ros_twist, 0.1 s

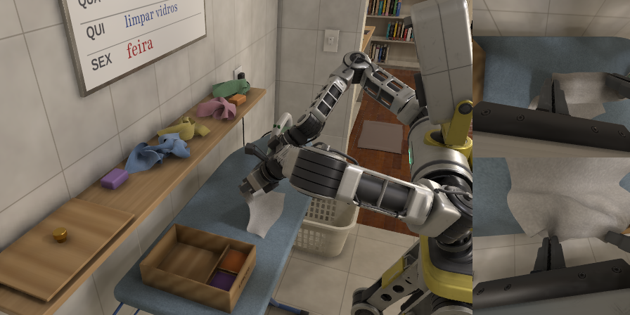R 527 -83 1002, 67 17 -72, -25 97 0, 3. L 536 40 1002, 65 -25 -72, -36 -93 0, 2. Base. Camera 236 941 1653, 30 -81 -50, -94 -33 -2

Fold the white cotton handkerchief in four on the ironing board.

right_twist: {linear: {x: 0.082, y: -0.009, z: 0.008}, angular: {x: 0.00, y: 0.00, z: 0.00}}
right_gripper: {position: 0.005}
left_twist: {linear: {x: 0.079, y: -0.006, z: 0.009}, angular: {x: 0.00, y: 0.00, z: 0.00}}
left_gripper: {position: 0.000}
cmd_vel: {linear: {x: 0.000, y: 0.000}, angular: {z: 0.00}}
